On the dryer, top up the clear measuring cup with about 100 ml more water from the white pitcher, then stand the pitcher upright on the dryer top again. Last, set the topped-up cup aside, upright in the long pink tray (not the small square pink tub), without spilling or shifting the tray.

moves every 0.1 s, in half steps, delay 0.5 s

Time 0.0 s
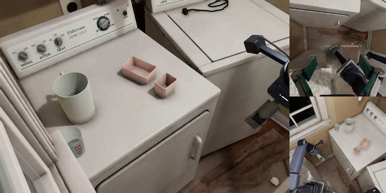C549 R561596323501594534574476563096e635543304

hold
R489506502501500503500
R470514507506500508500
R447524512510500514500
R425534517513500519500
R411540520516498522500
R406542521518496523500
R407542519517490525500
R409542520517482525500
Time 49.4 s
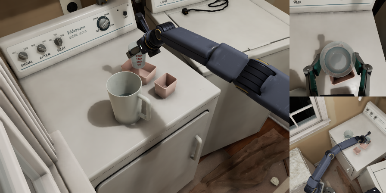C549 R490644433458572555580500560070e559595342

R499536497
R501534498
R500530500500498500500
R500522500
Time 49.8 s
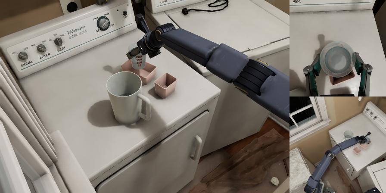C549 R490646433458572556580500560070e559596342

R500516500
R500512500
R500510500
hold
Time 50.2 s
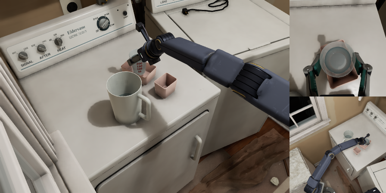C549 R490653432458572555580500561070e558598342

hold
hold
R500500500500500500520
hold
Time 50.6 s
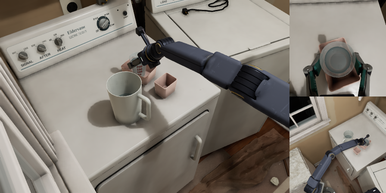C549 R490657433458572555579500561070e557600342

hold
hold
hold
hold
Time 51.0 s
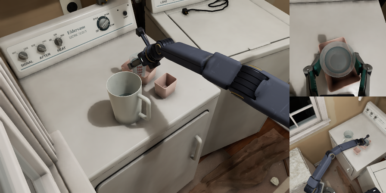C549 R490657433458572555579500561070e557600343

hold
hold
hold
hold
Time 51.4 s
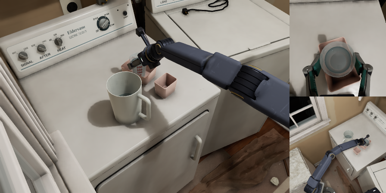C549 R490657433458572555579500561074e557600343

R507492492
R515474480
R523454470
R530442462e520422460
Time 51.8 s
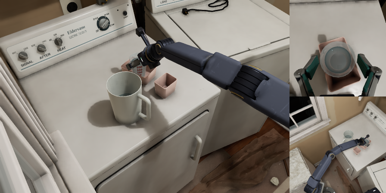C549 R490657433458572555579500561090e557600343

R531434458500500500506
R531434458
R529440464
R522452472
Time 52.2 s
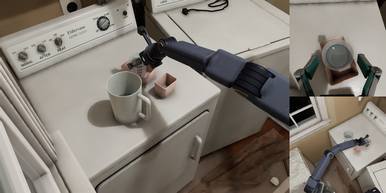C549 R492653430458572555579500561090e558596340

R515470482
hold
R501498498
R500500500
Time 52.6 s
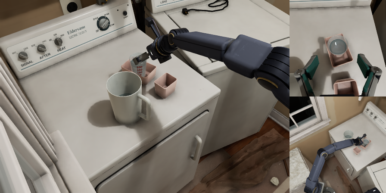C549 R499639421457571555579500561091e563579331

hold
hold
hold
hold
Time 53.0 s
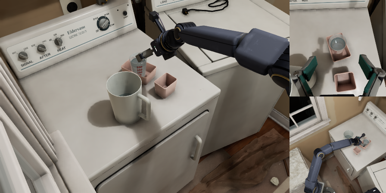C549 R502634417457572555579500561096e566573326

hold
hold
hold
hold
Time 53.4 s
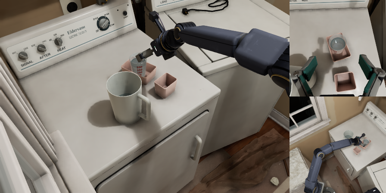C549 R502634417458572555579500561096e566573326

hold
hold
hold
hold
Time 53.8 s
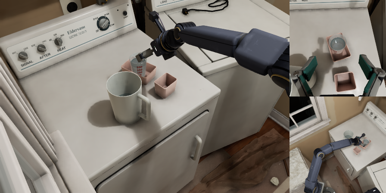C549 R502634417458572555579500561096e566573326

hold
hold
hold
hold
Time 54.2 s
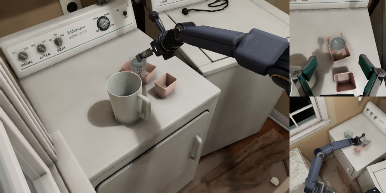C549 R502634417458572555579500561096e566573326

hold
hold
hold
hold
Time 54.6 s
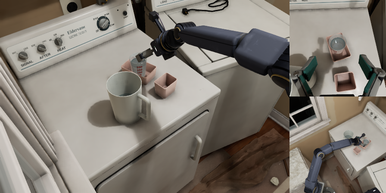C549 R502634417458572555579500561096e566573326

done
